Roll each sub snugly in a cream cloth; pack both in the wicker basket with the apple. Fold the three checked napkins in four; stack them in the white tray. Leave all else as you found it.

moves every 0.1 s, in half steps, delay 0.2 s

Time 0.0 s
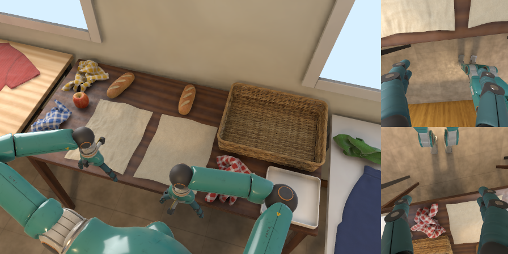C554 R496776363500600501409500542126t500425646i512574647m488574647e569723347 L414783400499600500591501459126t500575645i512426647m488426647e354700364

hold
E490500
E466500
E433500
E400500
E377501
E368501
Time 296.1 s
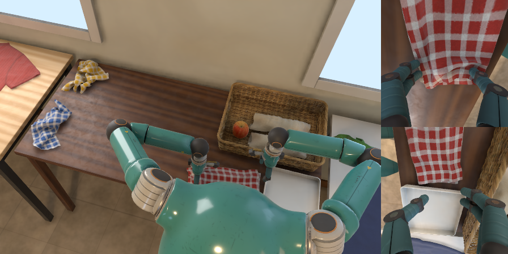C554 R579791409500600500510500600061t500460645i512539647m488539646e646723379 L511817414500600501486501401095t500558647i512444648m488447647e438744419

L498504496t500499499m500501499e500498502
L498504494i500501499e500498502
Lt500500499i500502499m500502499
L500502498i500503500m500503500
Lt500499500
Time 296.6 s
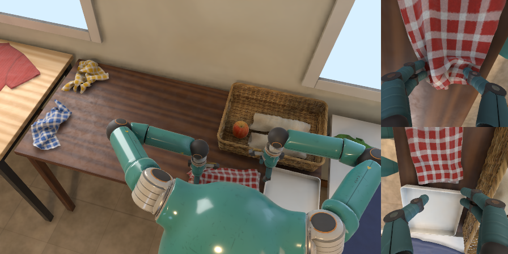C554 R579791409500600500510500600061t500460645i512539647m488539646e646723379 L511817412500600501486501401073t500545646i512454647m488458647e438744419

Lt500499500i500502500m500503500
Li500502500
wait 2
L500498500m500499500
L500494500t500502500i500497500m500495500
L500486500t500506500i500493500m500490500
L500480500t500507500i500492500m500489500
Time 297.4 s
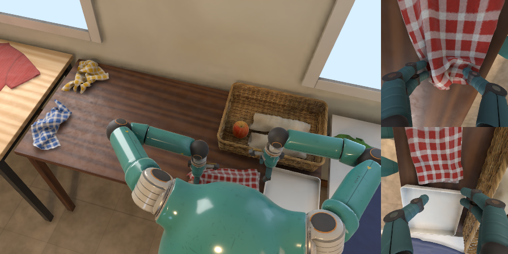C554 R579791409500600500510500600061t500460645i512539647m488539646e646723379 L511817412500600501486501401068t500545646i512458647m488461647e438744419

L500478500
L500478500500498500500
L500476502500488500500
L500472504500478500500
L501470508500472500500
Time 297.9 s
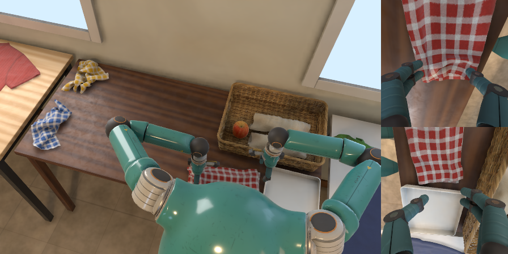C554 R579791409500600500510500600061t500460645i512539647m488539646e646723379 L511812412500600502488502401084t500551646i512450647m488450647e438741420

L501470512498470500500
L501470518498468500500
L501468522498466500500
L502464526500468500500
L502462530500468500500
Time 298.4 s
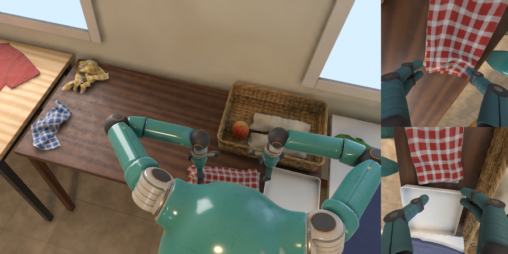C554 R579791409500600500510500600061t500460645i512539647m488539646e646723379 L511803415500600501515501401085t500551646i512450647m488450647e437738421

L502462532498468500500
L502462532498468500500
L502468528500474500500
L501476520500482500500
L501486512500490500500
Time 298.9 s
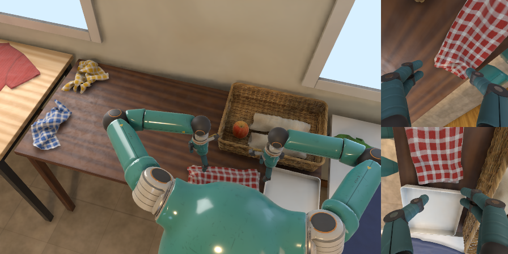C554 R579791409500600500510500600061t500460645i512539647m488539646e646723379 L512793423500600500544500410085t500551646i512450647m488450647e437733422

L500496504
hold
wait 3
L500502498
hold
hold
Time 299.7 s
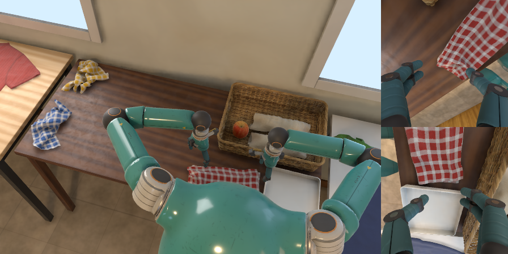C554 R579791409500600500510500600061t500460645i512539647m488539646e646723379 L512791425500600500549500413085t500551646i512450647m488450647e437731422

hold
R500500496500494500500t500508500i500492500m500492500 L508500501500496500500t500490500i500508500m500508500
R497500490500486500500t500512500i500488500m500488500 L518500503500490500500t500486500i500511500m500512500
R497500484500476500500t500512500i500488500m500488500e500492498 L528500506500484500500i500511500m500512500
R497502480500470500500t500503500i500498500m500498500e500492498 L537500508500480500500i500512500m500512500
R495500480500468500500t500502500i500497500m500498500 L541500507500478500500t500494500i500512500m500512500
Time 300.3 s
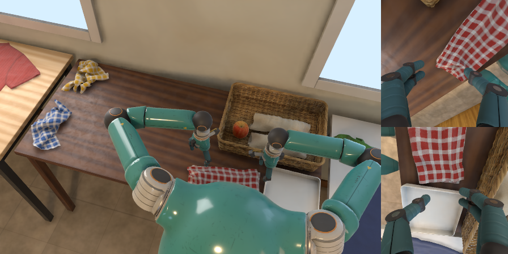C554 R578791408500600500505500600051t500466645i512534647m488533646e647723379 L514791425500600500552500415072t500544646i512455647m488455647e439732423

R495504480498468500500t500502500m500498500 L542502505500476500500t500489500i500512500m500512500
R495502482500468500500t500506499i500494499m500495499 L542500505500476500500t500496500i500502500m500502500
R495502482500468500500t500501500i500499500m500499500 L540500503500478500500t500489498i500507499m500507499
R495502480500468500500t500504499i500496499m500497499 L540502501500478500500t500496500i500503500m500503500
R495504482500468500500t500499501i500501501m500500501 L540502501500478500500t500492498i500507498m500507498
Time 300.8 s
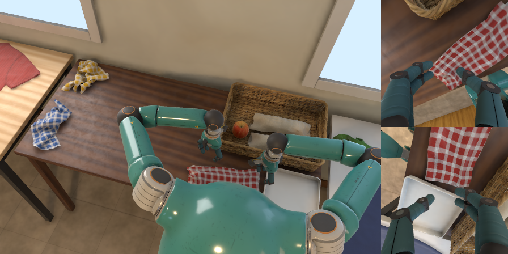C554 R577792403500600500476500597037t500473645i512527647m488527646e647722379 L524791427500600500568500427044t500531646i512470647m488471647e450735427

R497504484500468500500 L540502501500478500500t500500501i500501500m500501500
R497504484498468500500 L540502499500478500500
R495504486498468500500t500499500 L540502495500476500500t500502501i500499501
R495506486500466502500 L540502495500478500500
R495506486500468502500 L540502493502478500500
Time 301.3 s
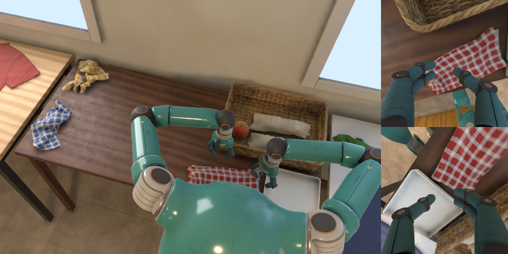C554 R576792399500600500448500586036t500473646i512526647m488526647e647723379 L535792427500600500582500443035t500526645i512474646m488475646e461737429

R497506486500468500500 L540504493502480500500
R495508488500468500500 L542506491500482500500
R491510491500468500500 L540510491500484500500
R487512491500470502500 L539514489500484500500
R487514493500470502500 L539516489500484500500
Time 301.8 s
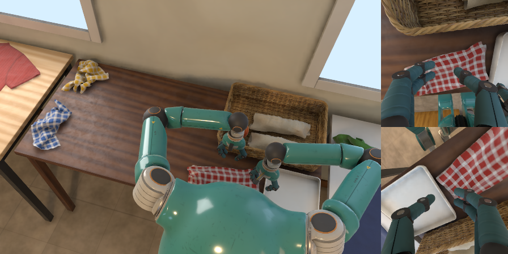C554 R575794395500600500427500568036t500473646i512527647m488526647e647723379 L545793426500600500591500458036t500527646i512474647m488474646e472740430

R485518493500468500500e489504511 L541518489500486500500
R484520495500468500500e485506513 L541522489500486502500
R480520495502470502500e485510513 L541524489502486502500
R482524495500470502500 L541526489502484500500
R480524497500468502500 L541528489500484500500
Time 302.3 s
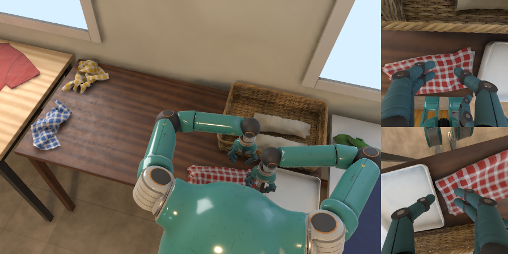C554 R571798393499600500409499541036t500473646i512527647m488526647e643725381 L557797423499600500596501473036t500527646i512474647m488474646e484743429

R480524499500470500500 L541526489500486500500
R482520499502476500500 L533522490500488500500
R488514499502482500500 L524516492500492500500
R494508498500490502500 L512510497500496500500
L504504500
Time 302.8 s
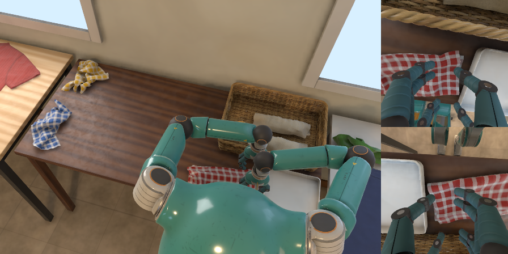C554 R566805393499600500401499516036t500473646i512527647m488526647e639729385 L567804420498600500599502486036t500527646i512474647m488474646e494747426

hold
hold
R500506500 L500508500
R500514500 L500516498
R500522498 L500524498
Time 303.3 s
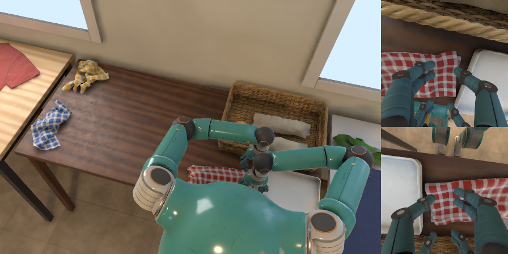C554 R565806393498600500401498511036t500473646i512527647m488526647e638730385 L569806419498600500599502488036t500527646i512474647m488474646e496748425

R500524498 L500528498
R500526500 L500528498
R500524500 L500526498
R500522500 L500522500
R500520500 L500520500
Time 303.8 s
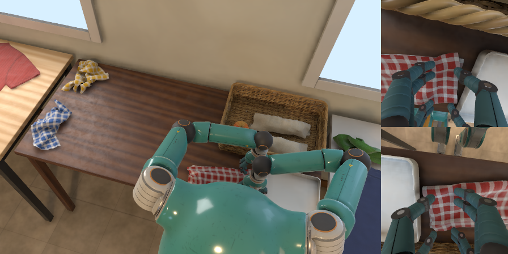C554 R565812392498600500401498512036t500473646i512527647m488526647e638733384 L569812419498600500599502488036t500527646i512474647m488474646e496750424

R500516500 L500516500
R500514500 L500514500
R500510500 L500510500
L500506500
Ri500500499
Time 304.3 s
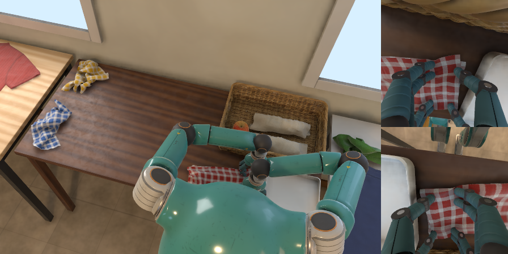C554 R565816392498600500401498512036t500473646i512526647m488526647e637737384 L569817419498600500599502488036t500527646i512474647m488474646e496753423

Lt500501500
R500502500
hold
Rt500504500i500496500m500495499 Lt500497501i500505500m500503501
R498502500 L498502500t500496500m500504500
Rt500505500m500494499 L496502500t500496500i500505500m500505500
R496502500t500504500i500496500m500496500 Lt500495500i500505500m500505500
Rt500504500i500496500m500496500 L496504500t500495500i500505500m500505500
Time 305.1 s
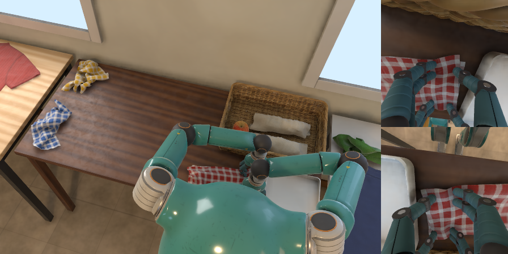C554 R565817392498600500401498512030t500476645i512523646m488522646e637737384 L569817419498600500599502488030t500524646i512477647m488477647e496753423

R496502502t500504500i500496500m500496500 L496504500t500495500i500505500m500505500
Rt500504500i500496500m500496500 L494504502t500495500i500505500m500505500
R496502502t500504500i500496500m500496500 Lt500495500i500505500m500505500
R496502500500500500500t500504500i500496500m500496500 L494502500t500496500i500505500m500505500
R496502500i500496500m500496500 Lt500496500i500505500m500505500
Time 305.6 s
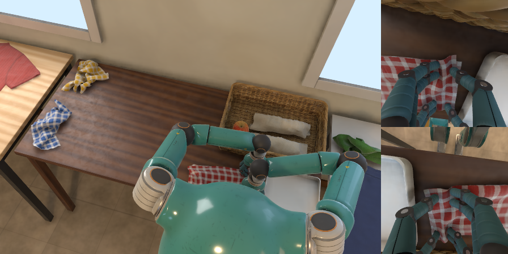C554 R564817392498600500401498512020t500480645i512519646m488517646e636737384 L568817419498600500599502488019t500519645i512483647m488483647e495753423

Rt500504500i500496500m500496500 L496504500t500496500i500505500m500505500
R496502500i500496500m500496500 L496502500t500496500i500505500m500505500
Rt500504500i500496500m500496500 L496502500500500500500t500496500i500505500m500505500
Ri500496500m500496500 Lt500495500i500506500m500506500
Rt500504500i500496500m500496500 Lt500499500i500506500m500507500
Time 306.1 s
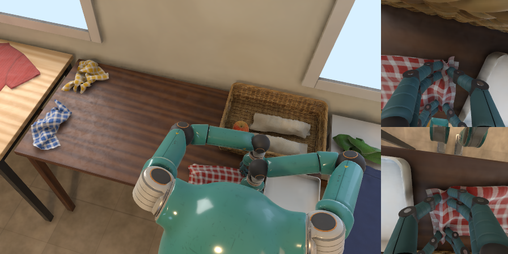C554 R563817392499600500401499512010t500485645i512514646m488512646e636737385 L567817419498600500599502488007t500513645i512489647m488489647e495753423

R500502502i500495500m500496500 Li500506500m500508499
Rt500504500i500495500m500495500 Li500507499m500503498
Rt500504500i500495500m500495500 Lt500495498i500504498m500505497
Rt500505500i500494500m500495500 Lt500491497i500505497m500508497
Rt500505500i500494500m500494500 Lt500490497i500505497m500508497
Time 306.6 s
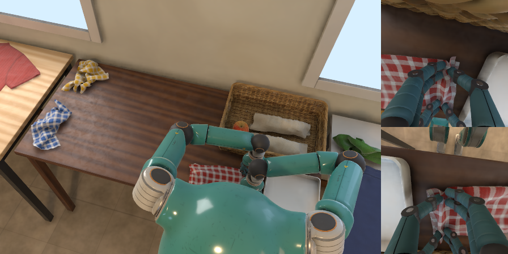C554 R563816393498600500401498512003t500488645i512509647m488508647e635737385 L567817419498600500599502488004t500514646i512495648m488492648e494753424

Rt500500499i500493499m500494499 Lt500491497
Rt500504498i500497498m500496498
R502504500t500509497i500494497m500493497
R502500500t500511497i500494497m500493497 L498500500
R500494500 L498494500
R498486500t500509496 L498486502
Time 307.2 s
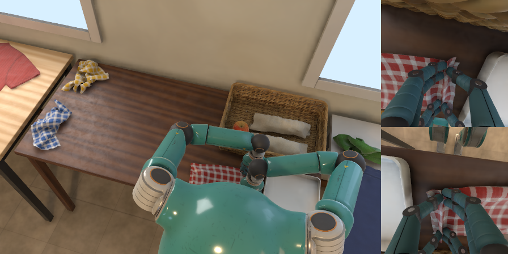C554 R563816393498600501401498511000t500490646i512504647m488505647e635737385 L567817419499600500599501488000t500511646i512497646m488494647e494753424

R496480500 L496476502
R496476500 L494472500
R494474498 L492472501m500505498
R492472501 L492470501
R492470501 L492468501
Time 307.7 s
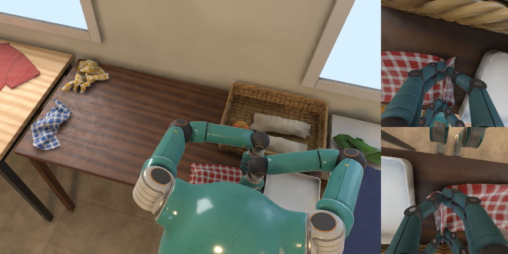C554 R562812393498600500401498512000t500492646i512504647m488504647e635735386 L566812419498600500599502488000t500511646i512496646m488495646e493751425

R490466499 L490466499
R488462497 L486464497
R484460497 L484460497
R484460497e487472513 L484460499
R488468497 L488466497
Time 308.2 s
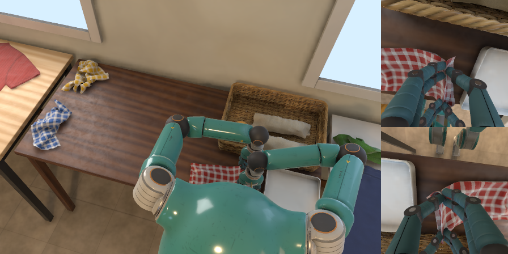C554 R560803392498600500401498511000t500492646i512504647m488504647e634730388 L564803419499600500599501488000t500511646i512496646m488495646e491747427

R492478499 L490478499
R496490498
L500498500
hold
hold
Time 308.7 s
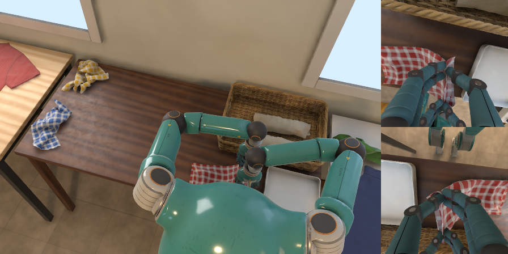C554 R557796392498600500401498512000t500492646i512504647m488504647e632725390 L561796419499600500599501488000t500511646i512496646m488495646e488743429

R500498502 L498500502
R498490506500498500500 L496490506500498500500
R497480514500496498500 L493480515500494500500
R497466522500492498500 L488466523500490498500
R496456526500488498500 L484456529500488498500
R498452526500488498500 L484450527500490498500
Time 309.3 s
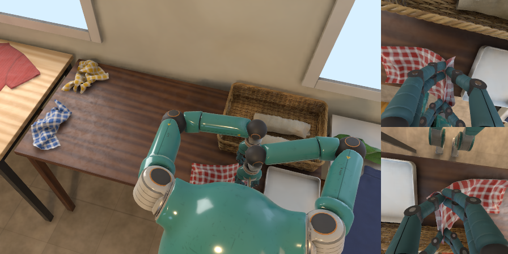C554 R557794393499600500401499510000t500492646i512504647m488504647e631724390 L560794420499600500599501490000t500511646i512496646m488495646e487742429

R502450524500488498500 L488450525500488500500e485462511
R505448522500486500500 L491448521500486500500e489450511
R507446518500484500500 L493446517500484500500e493454509
R509446515500482500500 L495444512500482500500e495456508
R511444513500482500500 L495444510500480500500e495444508
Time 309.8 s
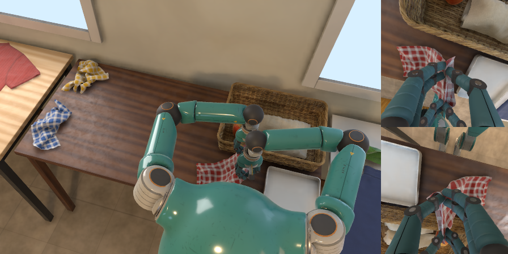C554 R556782399500600500400500500000t500492646i512504647m488504647e631715391 L557782426500600500600500500000t500511646i512496646m488495646e483733432

R515442513500480500500 L497442510500480500500e496444506
R519442511500480498500 L497442508500480500500e500454502
R519446509500480498500 L498448506498480500500e500456500
R521448509500480500500 L498448504500480500500e500448500
R523454508502478500500 L502452500502478500500e502454498
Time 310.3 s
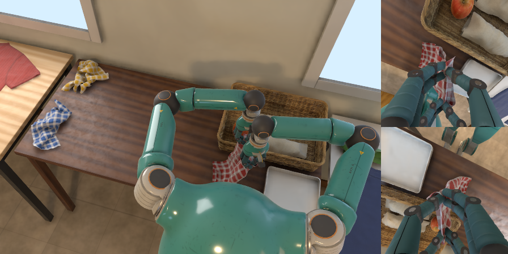C554 R560765403500600500402500481000t500492646i512504647m488504647e634706388 L555765429500600500598500519000t500511646i512496646m488495646e482720434

R526458506504476498500 L506454496504474498500
R532456506504474496500 L512450493504474498500
R538456503504474496500 L515452491504474498500e514456495
R544458501504474498500 L521454489506474498500e518444493
R548460499506474498500 L525456486506472498500e521450491
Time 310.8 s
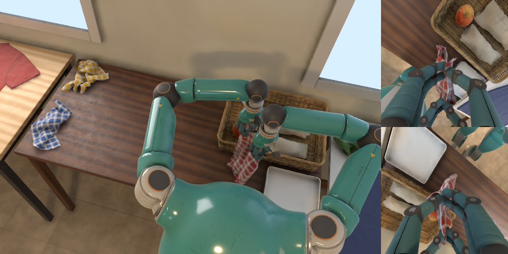C554 R567752405501600502408502460000t500492646i512504647m488504647e638699384 L556752429501600502592498540000t500510645i512496646m488496646e483709433

R550466499506474496500 L527462484504474498500
R550470501506472496500 L529468484504474498500
R550480501504472498500 L529480486506474498500
R552486500504474496500 L531486488506474496500
R552492502504476494500 L535492490506476496500
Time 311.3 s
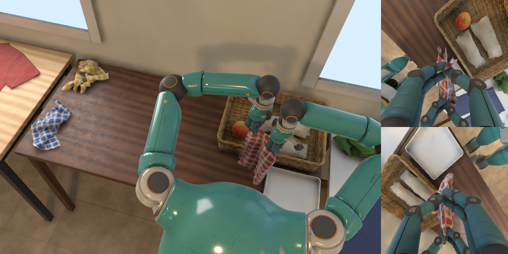C554 R580742405503600508421507439000t500492646i512504647m488504647e647695374 L563741426503600507579493561000t500510645i512496646m488496646e489697431

R552496502506478494500 L537498489506478496500
R556498502506480496500 L539500489506478494500
R560496502506480496500 L545500487506480494500
R560496502506480494500e531498448 L549500487506480494500
R562498504506480494500e528498446 L551500489506480494500
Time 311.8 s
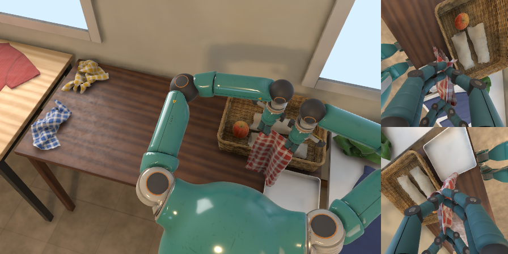C554 R594740405504599513437513424000t500492646i512504647m488504647e656697363 L573739423504599513563487577000t500510645i512496646m488496646e498694428

R562500504506478494500 L551500489506478494500
R563498506506478494500 L553500488506478494500
R561498508506480494500 L553500488506480494500
R559500510506480494500 L549500491506480494500
R555500512506478494500 L548500493506480494500
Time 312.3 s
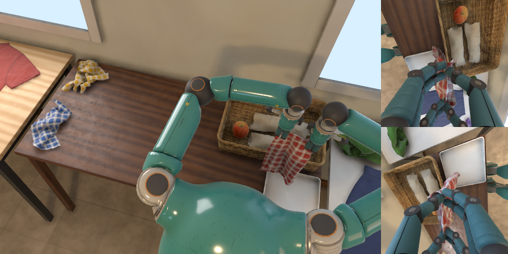C554 R611739407506598520454520414000t500492646i512504647m488504647e664697349 L587739420507598519546480587000t500510645i512496646m488496646e511692423

R551500515504480494500 L544500495506480496500
R541502517502484496500 L534504500504484496500
R529504516502488498500 L524506504502488496500
R513504511
L502502502
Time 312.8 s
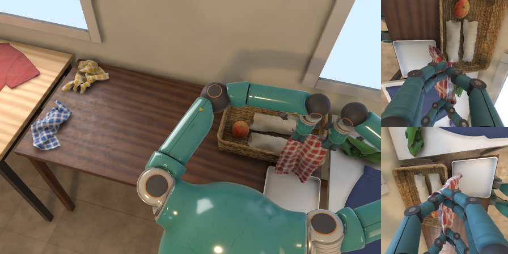C554 R625739410507597524471525408000t500492646i512504647m488504647e667698340 L599739418507597525529474592000t500510645i512496646m488496646e522692416

R500500500500500498500
R500500498 L500500500
hold
E495499
E475490
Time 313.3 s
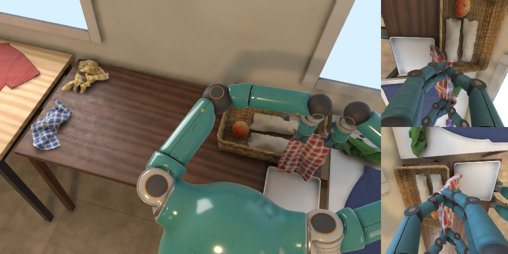C554 R627740412507597525474526407000t500492646i512504647m488504647e667699339 L600740419507596525526474593000t500510645i512496646m488496646e523692416

E445477
E411462
E383450
E367443
E365443
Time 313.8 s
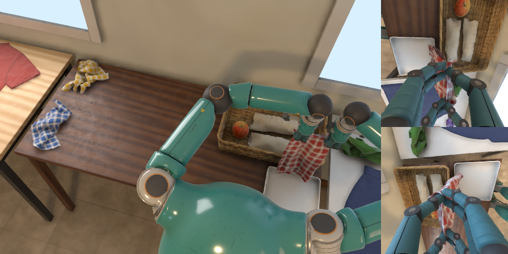C554 R627740411508597525474526407000t500492646i512504647m488504647e667699339 L600740419507596525526474593000t500510645i512496646m488496646e523692416

E379449
E407461
E443476
hold
hold
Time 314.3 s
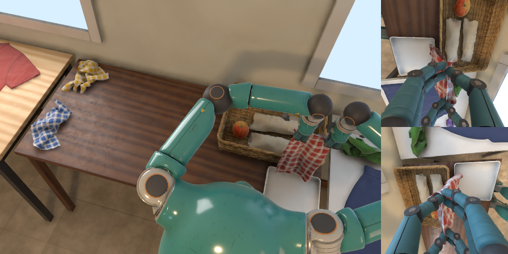C554 R627740411508597525474526407000t500492646i512504647m488504647e667699339 L600740419507596525526474593000t500510645i512496646m488496646e523692416

hold
hold
hold
hold
hold
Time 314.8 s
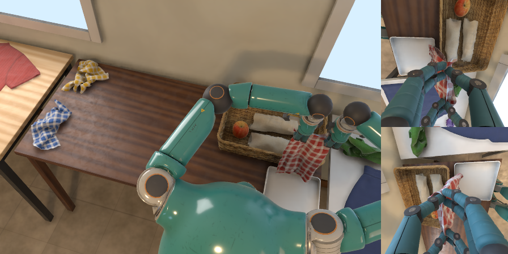C554 R627740411508597525474526407000t500492646i512504647m488504647e667699339 L600740419507596525526474593000t500510645i512496646m488496646e523692416

E501502
E507518
E517545
E527569
E529576
E522558
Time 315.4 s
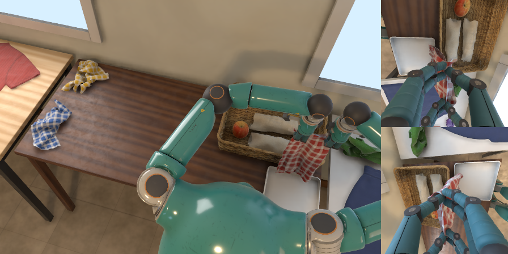C554 R627740411508597525474526407000t500492646i512504647m488504647e667699339 L600740419507596525526474593000t500510645i512496646m488496646e523692416

hold
hold
hold
hold
hold
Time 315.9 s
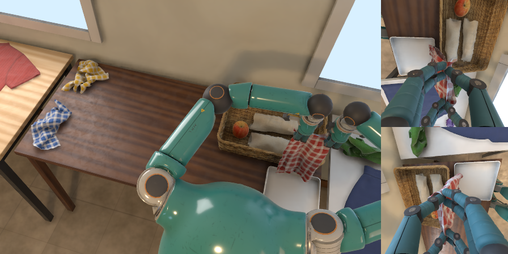C554 R627740411508597525474526407000t500492646i512504647m488504647e667699339 L600740419507596525526474593000t500510645i512496646m488496646e523692416

hold
R502508507 L501508506
R503518513 L503518513
R504528517 L504528517
R504532517 L506532518
R504532511499500502500 L504532511
R500530503 L500530503
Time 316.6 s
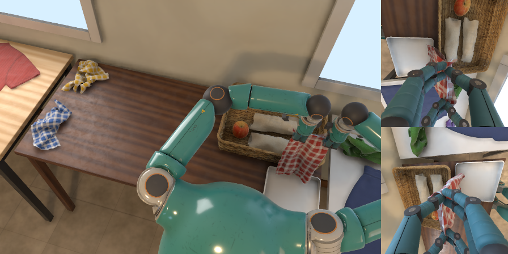C554 R627744414508597525474526407000t500492646i512504647m488504647e667700341 L601744421507597525526474593000t500510645i512496646m488496646e523694416

R498526496 L498526496497500500500
R498524490 L498524490
R496522486499500502500 L497522487
R496524483 L496522486499500502500
R497522485496500502500 L494522485496500502500
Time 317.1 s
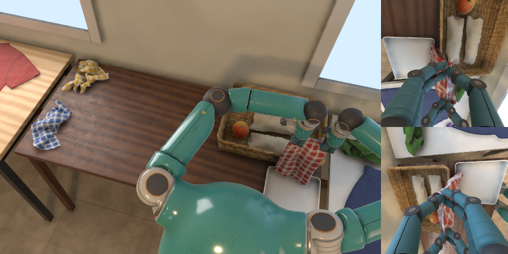C554 R627751414507597524474525407000t500492646i512504647m488504647e668703341 L601751421507597524526475593000t500510645i512496646m488496646e523698417

R497522485494500501500 L496524483494500501500
R496522483494500501500e500498497 L496524483494500501500
R494522482494500501500 L496522483493500502500
R494520482493500502500 L495522481493500502500
R494522479493500502500 L494522479495500503500
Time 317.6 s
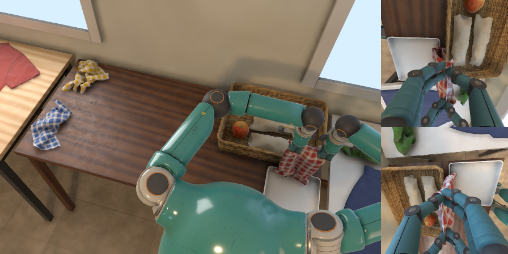C554 R626758410506598520473521406000t500492646i512504647m488504647e669704339 L600758417506598520527479594000t500510645i512496646m488496646e523702418

R494522479493500502500 L492522478495500503500
R494522476 L492520478494500501500
R494522476495500503500 L492520478494500501500
R494520476493500502500 L494520476493500502500
R494520476493500502500 L494522476493500502500
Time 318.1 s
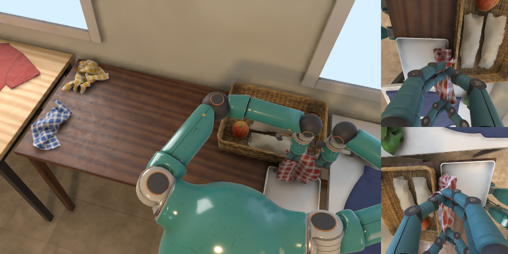C554 R624764404504599515473516405000t500492646i512504647m488504647e669705338 L598764411505599515527484595000t500510645i512496646m488496646e523705419

R494522476494500501500 L495522478494500501500
R494522476494500501500 L495520478494500501500
R494520476493500502500 L494520476493500502500
R495520478495500503500 L492522478493500502500
R495522478495500503500 L492522478495500503500
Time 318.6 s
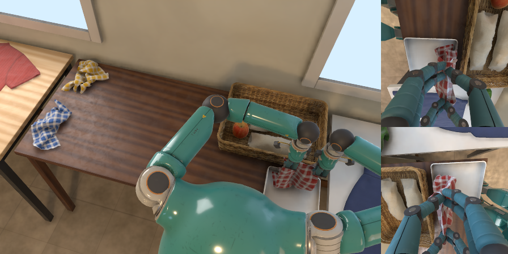C554 R623769398503599510473511404000t500492646i512504647m488504647e670706336 L597769405503599510527489596000t500510645i512496646m488496646e523709419

R494522479493500502500 L494520479495500503500
R494520479493500502500 L494520479493500502500
R492520478493500502500 L494522479492500501500
R494522476493500502500 L494522476493500502500
R494522479492500501500 L495522478493500502500
